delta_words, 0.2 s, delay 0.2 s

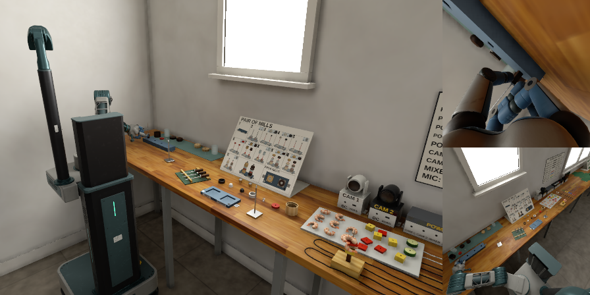R -590 646 2127, 60 47 65, -73 -1 68, 21, tips 0 -20 157, -23 0 98, 0 20 157, 14 0 132. Base. Camera 1558, 1 33 94, 100 -2 0

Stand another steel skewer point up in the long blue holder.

R left 46 up 16 near 78 tipnear 4 cw 13 tipleft 5 open 1t500499500i499500501m500500500r503500498 B500500500
